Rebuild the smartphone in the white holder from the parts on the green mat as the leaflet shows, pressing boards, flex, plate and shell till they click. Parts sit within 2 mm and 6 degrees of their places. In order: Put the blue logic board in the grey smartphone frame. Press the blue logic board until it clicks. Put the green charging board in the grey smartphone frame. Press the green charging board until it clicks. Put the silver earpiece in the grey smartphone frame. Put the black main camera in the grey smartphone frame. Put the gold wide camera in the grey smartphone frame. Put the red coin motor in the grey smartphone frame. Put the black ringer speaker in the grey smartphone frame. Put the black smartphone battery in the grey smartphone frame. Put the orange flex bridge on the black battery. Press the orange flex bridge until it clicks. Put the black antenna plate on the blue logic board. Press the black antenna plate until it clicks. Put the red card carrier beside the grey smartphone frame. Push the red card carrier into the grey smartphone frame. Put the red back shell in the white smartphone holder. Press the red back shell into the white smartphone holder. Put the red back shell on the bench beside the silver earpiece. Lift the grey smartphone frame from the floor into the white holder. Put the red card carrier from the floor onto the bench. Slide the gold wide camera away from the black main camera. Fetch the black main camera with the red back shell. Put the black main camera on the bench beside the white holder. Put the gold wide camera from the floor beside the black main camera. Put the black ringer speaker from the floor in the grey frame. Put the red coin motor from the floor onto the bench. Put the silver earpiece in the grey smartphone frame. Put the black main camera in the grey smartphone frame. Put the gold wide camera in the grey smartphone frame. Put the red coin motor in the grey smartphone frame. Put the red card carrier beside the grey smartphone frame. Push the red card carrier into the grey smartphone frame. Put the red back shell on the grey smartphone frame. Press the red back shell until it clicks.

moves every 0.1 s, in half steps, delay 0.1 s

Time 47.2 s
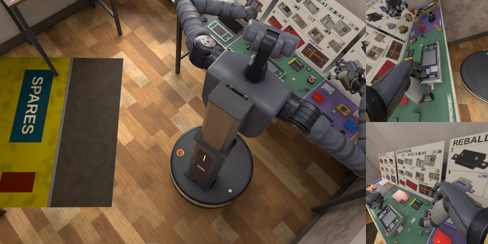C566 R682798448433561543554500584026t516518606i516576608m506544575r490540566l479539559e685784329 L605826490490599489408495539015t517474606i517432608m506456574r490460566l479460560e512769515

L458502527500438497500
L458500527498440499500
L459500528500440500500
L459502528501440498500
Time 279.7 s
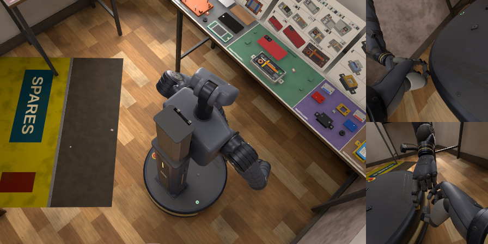C566 R593968391426567489482496598010t517529606i518565608m507543575r490540566l479539560e606877335 L583973403507598480467521592000t532422594i528389621m505460564r490462558l478463555e545862458

R487498533502486491500 L486500519500490500500e473504527
R487498536502486491500 L487500518500490500500l500499500e473506524
R483496538502486494500 L487500518500490500500e473504522
R483496538502486494500 L488500516500492500500i501501500e474504520
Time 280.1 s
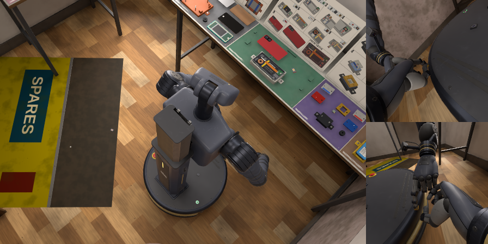C566 R591968397432571483471496596009t517529606i518563608m507543575r490540566l479539560e606877340 L580973408509598481460521589000t532422594i528390621m505460564r490462558l478463554e539863465

R481496539502484494500 L491500513500492500500e477504517
R480496541502484494500i499504500 L491500511502492501500e480504514
R479496542504484493500 L492498512500492503500i500501501e481502513
R477496544504484493500i499506501 L492498509500494503500l499499502
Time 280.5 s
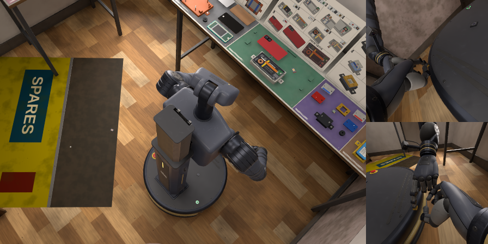C566 R589968404436574478463496593008t517529606i518561607m507543575r490540566l479539560e606877346 L577973413511598482453521586000t532422594i529390621m505460564r490462558l479463553e531865470

R477494541502484494500i499507501 L493500508500494503500
R481494528i499508501 L495500506500494503500
R486494519 L496498505502494504500l500499503
R489496512i499508501 L496500507502496504500i500499500l500499503
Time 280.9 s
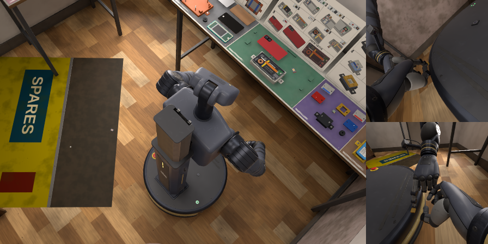C566 R587967408440576474457496590009t517529606i518563607m507543575r490540566l479539560e606877352 L575973417514597482446522581000t532422594i529391622m505460564r490462558l478463553e523866474

Ri499507501 L494500510502496504500l500499504
R493498505501496498500i499505501 L492500512502494504500
L491500513502494504500
Ri500500501 L495500509500496503500
